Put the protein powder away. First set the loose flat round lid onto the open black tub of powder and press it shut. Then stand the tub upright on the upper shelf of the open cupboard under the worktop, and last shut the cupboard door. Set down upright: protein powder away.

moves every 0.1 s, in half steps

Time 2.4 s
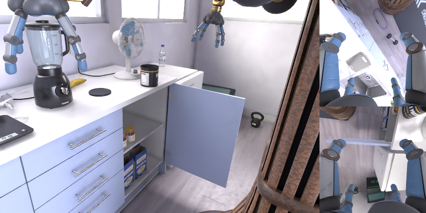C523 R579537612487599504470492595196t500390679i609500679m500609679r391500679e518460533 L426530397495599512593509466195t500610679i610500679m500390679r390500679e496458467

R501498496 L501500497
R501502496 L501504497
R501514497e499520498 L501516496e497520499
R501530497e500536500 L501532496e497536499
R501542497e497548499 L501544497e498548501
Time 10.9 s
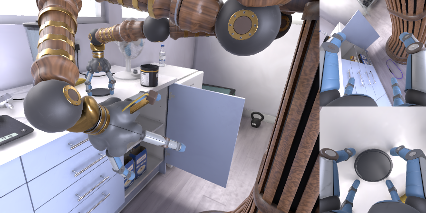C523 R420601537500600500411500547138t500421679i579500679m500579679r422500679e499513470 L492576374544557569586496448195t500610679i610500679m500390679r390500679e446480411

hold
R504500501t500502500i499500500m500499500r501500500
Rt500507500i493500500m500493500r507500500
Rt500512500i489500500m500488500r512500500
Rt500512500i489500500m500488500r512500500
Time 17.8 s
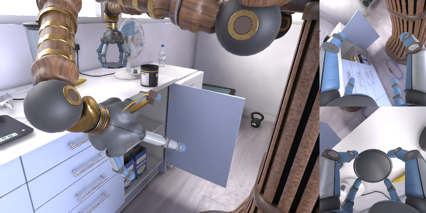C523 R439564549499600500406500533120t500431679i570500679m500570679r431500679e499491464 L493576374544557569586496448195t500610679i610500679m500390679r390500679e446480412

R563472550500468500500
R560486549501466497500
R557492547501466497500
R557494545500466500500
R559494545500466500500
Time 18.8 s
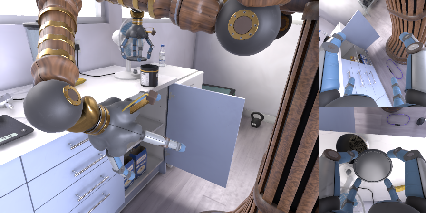C523 R469560575500600500405500468120t500431679i570500679m500570679r431500679e500484474 L492576374544557569586496448195t500610679i610500679m500390679r390500679e446480411

R557494545500466500500
R556494544500468500500
R554494542502470499500
R542494534502476499500
R529494521500484500500
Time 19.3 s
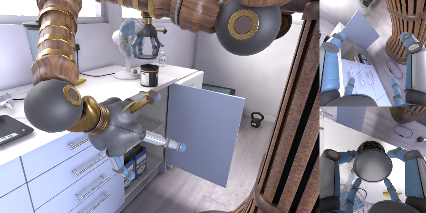C523 R481558585500600500418500443120t500431679i570500679m500570679r431500679e501481483 L493576374544557569586496448195t500610679i610500679m500390679r390500679e446480411

R517496511500492500500
hold
hold
hold
hold
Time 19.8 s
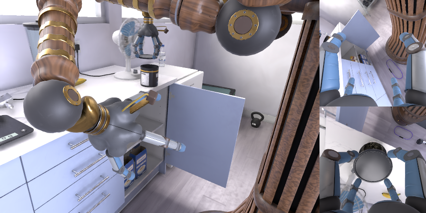C523 R482558586500600500419500441120t500431679i570500679m500570679r431500679e501481484 L492576374544557569586496448195t500610679i610500679m500390679r390500679e446480411

R509510497503500503500
R519520493507500508500
R524528491511500513500
R526532489514500514500
R521534493510500509500
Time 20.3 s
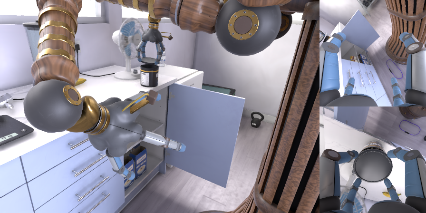C523 R487565584491599508419497441120t500431679i570500679m500570679r431500679e501482476 L493576374544557569586496448195t500610679i610500679m500390679r390500679e446480411

R511532496
R506528500
R503522501
R501512504
R498502505m501491499
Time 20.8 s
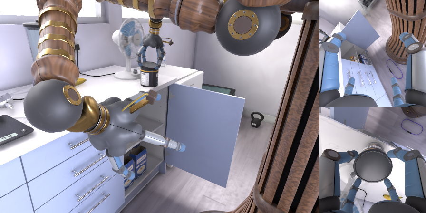C523 R487571585490599509419497441120t500431679i570500679m500570679r431500679e500485475 L492576374544557569586496448195t500610679i610500679m500390679r390500679e446480411

R496500506499500498500
R498502505497500497500
R498504507494500496500
R498504507494500494500
R498504505494500494500
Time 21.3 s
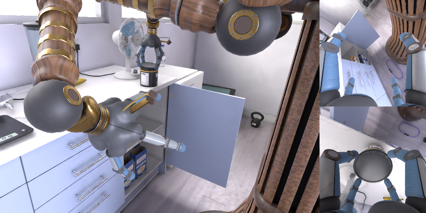C523 R485572586495600505419499441120t500431679i570500679m500570679r431500679e500486479 L492576374544557569586496448195t500610679i610500679m500390679r390500679e446480411

R498504505494500494500
R499504504494500494500
R499504504494500494500
hold
hold
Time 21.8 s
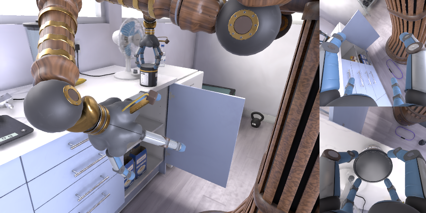C523 R485573587500600500419500441120t500431679i570500679m500570679r431500679e500488484 L492576374544557569586496448195t500610679i610500679m500390679r390500679e446480411

R503500501500500500500
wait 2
Rt500509499i486500499m500487499r513500499
R504506501t500519497i472500495m500474496r527500495
R504512501t500529494i457500489m500459490r541500489
R502516499t500530493i455500488m500457489r543500488
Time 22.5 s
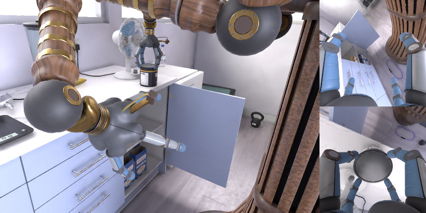C523 R485573587500600500419500441118t500432678i569500679m500569679r432500679e500488484 L493576374544557569586496448195t500610679i610500679m500390679r390500679e446480411

R502522499m500457488r543499488
R503530501i457501488m500457488r542500488
R503532501
R502534499
R502534499
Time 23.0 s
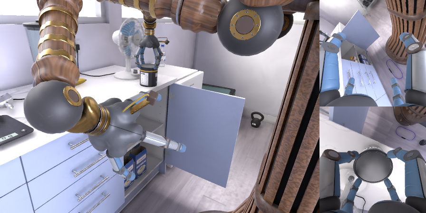C523 R485574587500600501419501441117t500432678i569500678m500569678r432500678e500489485 L493576374544557569586496448195t500610679i610500679m500390679r390500679e446480412

hold
hold
R504518499t500515498i477500497m500477497r522500497
R504506499t500499500i500500501m500499500r501500500
R504506499i501500500m500501500r499500500
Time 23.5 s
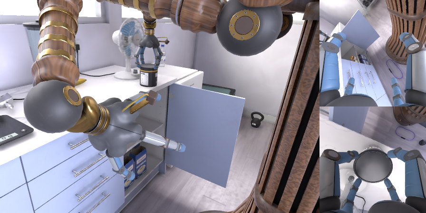C523 R485574587500600500419500441120t500431678i571500679m500570678r431500678e500489485 L492576374544557569586496448195t500610679i610500679m500390679r390500679e446480412

Rt500498500i501500500m500501500r499500500
R506504498501500508500t500499500i501500500m500501500r499500500
R508498497502500516500t500498500i501500500m500502500r498500500
R508498497504500524500t500492500i508500500m500508500r491500500
R508504497505500530500t500485500i513500500m500513500r484500500
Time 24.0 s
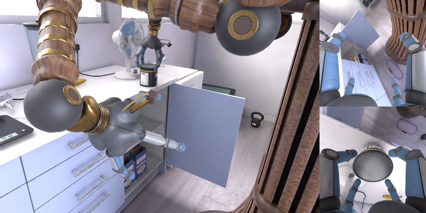C523 R485574587490599501420492441127t500427678i574500679m500574678r428500678e500486483 L492576374544557569586496448195t500610679i610500679m500390679r390500679e446480411

R508510497506500534500t500483500i517500500m500517500r482500500
R508518499507500536500t500483500i517500500m500517500r483500500
R507522502507502536500t500485500i517500500m500517500r484500500
R507526502505502537500t500489500i511500500m500511500
R504526501505500537500r494500500
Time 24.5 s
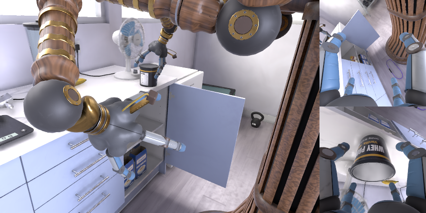C523 R485580586454589507427467440179t500401679i599500679m500599679r401500679e502480485 L492576374544557569586496448195t500610679i610500679m500390679r390500679e446480411

R502526499507500536500t500499500
R498526501507500536500
R496528499505500537500
R491528503505500537500
R487524505506500534500
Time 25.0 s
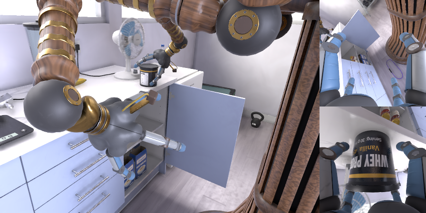C523 R481587587427568511442448438180t500401679i600500679m500600679r400500679e502484494 L493576374544557569586496448195t500610679i610500679m500390679r390500679e446480411

R489518504505500526500
R490512502502500518500
hold
hold
hold
Rt500507500i495500500m500494500r506500500
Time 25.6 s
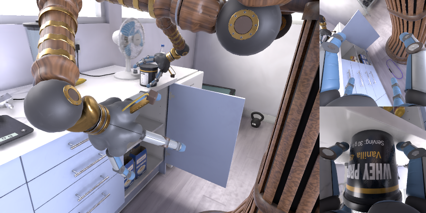C523 R479588587420559512448443437180t500401679i600500679m500600679r400500679e503488499 L493576374544557569586496448195t500610679i610500679m500390679r390500679e446480411

Rt500512500i489500500m500489500r512500500
Rt500512500i489500500m500488500r512500500
Ri489500500m500488500r512500500
Rt500493500i501500500m500488500r512500500
Rm500488500r512500500
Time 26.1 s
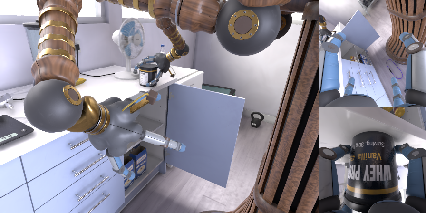C523 R479589587420559512448443437154t500410679i590501679m500584679r417500679e503488499 L492576374544557569586496448195t500610679i610500679m500390679r390500679e446480411

Rm500488500r512500500
Rm500488500r512500500
Rt500499500m500488500r512500500
Rm500488500r512500500
Rm500488500r512500500
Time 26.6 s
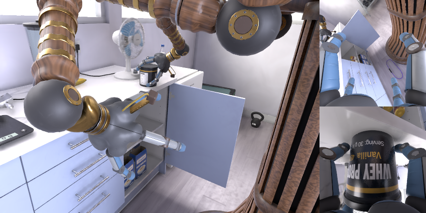C523 R479589587421559512448443437144t500403679i592500679m500566679r434500679e503488499 L493576374544557569586496448195t500610679i610500679m500390679r390500679e446480411

Rm500488500r499500500
Rt500514501i494500501m500495500r505500500
Rt500522500i482500501m499487497r515501497
Rt500527500i471500501m500479494r526501494
Rt500524500i469499500m500474492r526500493
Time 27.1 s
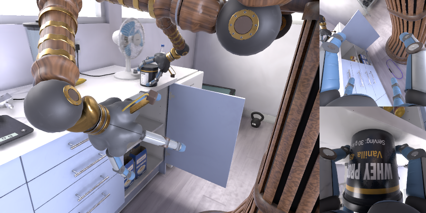C523 R479589587421560512448443437128t500411679i589502679m500559678r440500678e503488499 L493576374544557569586496448195t500610679i610500679m500390679r390500679e446480411

R502500499i469497500r522499495
Rt500522500i472495500m498478495r518500497
Ri475493499m497481496
Ri475492500m497482497r517501497
hold
R506492500
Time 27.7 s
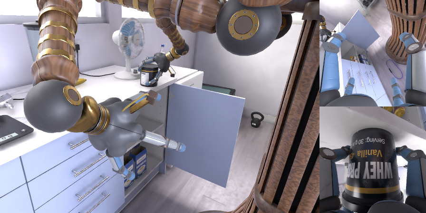C523 R479588587421560512447444437122t500413679i585505680m502554676r445500676e503488498 L493576374544557569586496448195t500610679i610500679m500390679r390500679e446480411

R512478498i475491499m497481496r518502497
R528470496499502504500i475490499m498485497r514502497
R552472496501506502500t500522500i474488499m499492499r506501500
R574480499501506502500
R594492500500506500500i475486499m500493499r505500500
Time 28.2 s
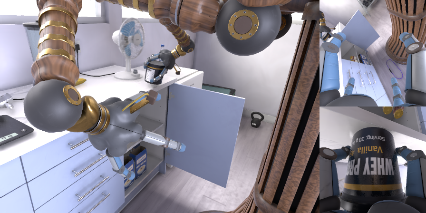C523 R489583587421559515446443438114t500413679i584505680m500547675r452501676e503484499 L493576374544557569586496448195t500610679i610500679m500390679r390500679e446480411

R605500503500508500500
R605500503498508501500
R605500503498508501500t501521500i475485499m500493499
R606502500500508500500
R597520499500506500500t501521500i475484499m501493499
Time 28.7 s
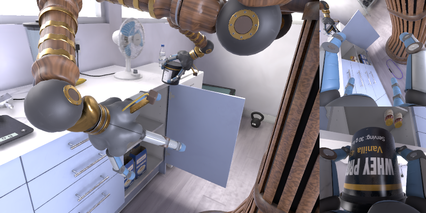C523 R517583587422559522441443443115t500413678i584505680m501547676r452501676e507488512 L493576374544557569586496448195t500610679i610500679m500390679r390500679e446480411

R584546497500504500500t501521500i476483499m500494499e524536568
R556572497e529534568
R526590495498498501500e520550548
R504600494498496501500
R497602491499496498500t501521500i476483499m499495500r504500500
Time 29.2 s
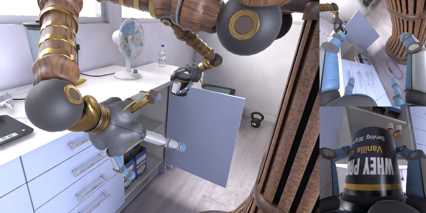C523 R530600587422559522441442443115t500413678i584504680m502547676r452501676e513502527 L493575374544557569586496448195t500610679i610500679m500390679r390500679e446480411

R495600491499496498500
R495600491499496498500
R495600491499496498500
R494600494502496499500
R492600495502496499500
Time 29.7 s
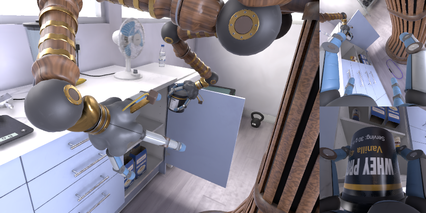C523 R527632585421558518444442441116t500413678i584504680m502548677r451501677e517522531 L493576374544557569586496448195t500610679i610500679m500390679r390500679e446480411

R488600496499496498500
R478596499499496498500
R468592505t501521500i476484499m499495499r504499499
R453584511499498498500t501521500e509560478
R439574520t501521500e505554473
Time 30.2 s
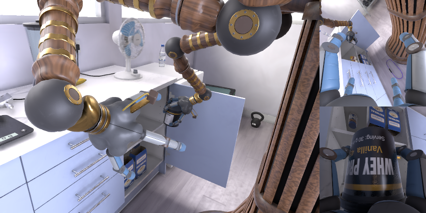C523 R519658586420558515446442439116t500413678i584504680m502548676r451501677e522541530 L493575374544557569586496448195t500610679i610500679m500390679r390500679e446480411

R426560525501498497500t501521500
R418544532501500497500t502521500r503499500
R417534534t502521500m500496500
R423528534t502521500
R431522533t502521500
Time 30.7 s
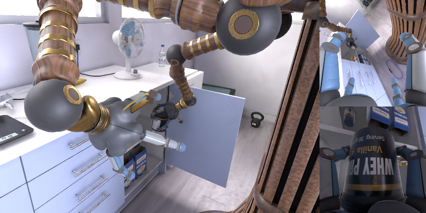C523 R497672594420559514447442438116t500413678i584504680m502549677r451500677e524548529 L493576374544557569586496448195t500610679i610500679m500390679r390500679e446480411

R439518532t502521500i477485499
R445514530t502521500
R447512530t502521500
R448512532t502521500i476485499
R448512534t502521500
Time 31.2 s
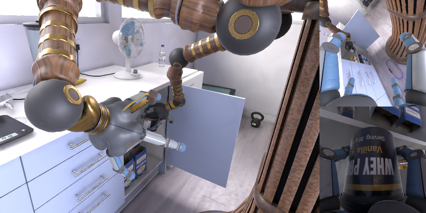C523 R481678602420559514447442438116t500413678i585504680m502549677r451500677e528552531 L493576374544557569586496448195t500610679i610500679m500390679r390500679e446480411

R448512534t502521500
R448510534t502521500
R454510531t502521500
R462506524t502521500
R476502517t502521500
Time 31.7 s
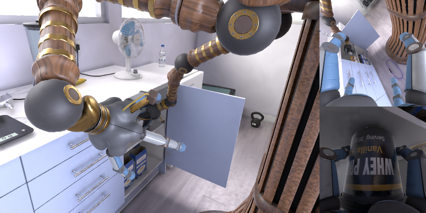C523 R468682611420559514447442438116t500413678i585504680m502549677r451500677e536560535 L493576374544557569586496448195t500610679i610500679m500390679r390500679e446480411

R490498508t502521500
Rt502521500r503499500
Rt502521500
Rt502521500
Rt502521500
Rt502521500r504499499
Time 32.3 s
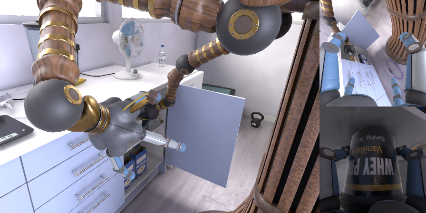C523 R466682612421559514446443438116t500413678i585504680m502549677r450500677e538560536 L493576374544557569586496448195t500610679i610500679m500390679r390500679e446480411

R499496498t502521500
Rt502521500
Rt502521500
Rt502521500r503499500
Rt502521500
R502498499t502521500
R502502499t502521500
R503506497t502521500
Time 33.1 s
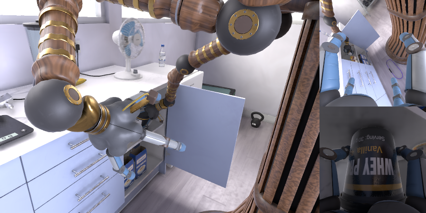C523 R466682612421559514446443438116t500413678i585504680m502549677r450500677e538561536 L493576374544557569586496448195t500610679i610500679m500390679r390500679e446480411

R503508497t502521500
R501508497t502521500
R501496497t502521500i477485499m499495499
Rt502521500
R502496499t502521500r504499499
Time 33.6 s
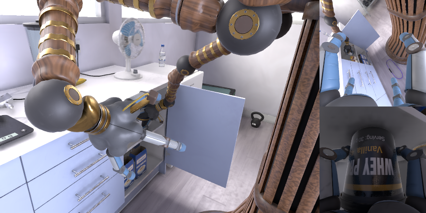C523 R466683611421560514446443438116t500413678i584504680m502549677r450500678e539562536 L493576374544557569586496448195t500610679i610500679m500390679r390500679e446480411

Rt502521500
Rt502521500
Rt502521500
Rt502521500
R502500499t502521500
R502504499t501517501i480491500m500497500r502499500
